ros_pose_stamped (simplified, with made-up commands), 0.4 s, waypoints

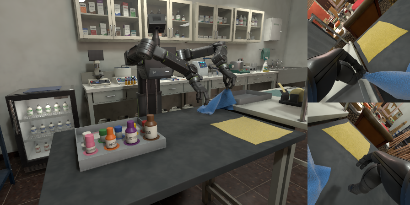R 537 41 86, 1 0 -100, 100 -3 1, 51, tips 12 8 104, 20 71 105, 5 71 105, -8 34 55, -18 33 50. L 549 234 151, 1 0 -100, -100 0 -1, 0, tips 10 -34 102, 19 -36 103, 7 -44 101, -8 -36 47, -18 -35 43. Base. Camera 1278 -627 327, -87 42 -23, 44 90 -4
right_pose: {position: {x: 0.5367, y: 0.0411, z: 0.0863}, orientation: {x: 0.716, y: 0.698, z: 0.002, w: 0.003}}
right_gripper: {position: 0.0505}
right_thumb: {thumb_x: 0.0120, thumb_y: 0.0077, thumb_z: 0.1042}
right_index: {index_x: 0.0198, index_y: 0.0706, index_z: 0.1055}
right_middle: {middle_x: 0.0049, middle_y: 0.0710, middle_z: 0.1048}
right_ring: {ring_x: -0.0084, ring_y: 0.0338, ring_z: 0.0555}
right_little: {little_x: -0.0183, little_y: 0.0328, little_z: 0.0497}
left_pose: {position: {x: 0.5488, y: 0.2338, z: 0.1512}, orientation: {x: -0.707, y: 0.707, z: -0.003, w: 0.002}}
left_gripper: {position: 0.0000}
left_thumb: {thumb_x: 0.0103, thumb_y: -0.0341, thumb_z: 0.1018}
left_index: {index_x: 0.0191, index_y: -0.0362, index_z: 0.1034}
left_middle: {middle_x: 0.0068, middle_y: -0.0438, middle_z: 0.1014}
left_ring: {ring_x: -0.0085, ring_y: -0.0358, ring_z: 0.0468}
left_little: {little_x: -0.0182, little_y: -0.0352, little_z: 0.0425}
base: {forward: 0.0000, left: 0.0000, turn_left: 0.000}

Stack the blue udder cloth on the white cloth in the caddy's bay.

right_pose: {position: {x: 0.5399, y: 0.0462, z: 0.0773}, orientation: {x: 0.716, y: 0.698, z: 0.004, w: 0.003}}
right_gripper: {position: 0.0507}
right_thumb: {thumb_x: 0.0122, thumb_y: 0.0077, thumb_z: 0.1042}
right_index: {index_x: 0.0200, index_y: 0.0707, index_z: 0.1047}
right_middle: {middle_x: 0.0051, middle_y: 0.0711, middle_z: 0.1049}
right_ring: {ring_x: -0.0084, ring_y: 0.0342, ring_z: 0.0553}
right_little: {little_x: -0.0181, little_y: 0.0329, little_z: 0.0497}
left_pose: {position: {x: 0.5520, y: 0.2363, z: 0.1474}, orientation: {x: -0.707, y: 0.707, z: -0.003, w: 0.003}}
left_thumb: {thumb_x: 0.0171, thumb_y: -0.0609, thumb_z: 0.0860}
left_index: {index_x: 0.0130, index_y: -0.0221, index_z: 0.0950}
left_middle: {middle_x: 0.0047, middle_y: -0.0357, middle_z: 0.0969}
left_ring: {ring_x: -0.0086, ring_y: -0.0356, ring_z: 0.0470}
left_little: {little_x: -0.0177, little_y: -0.0344, little_z: 0.0431}
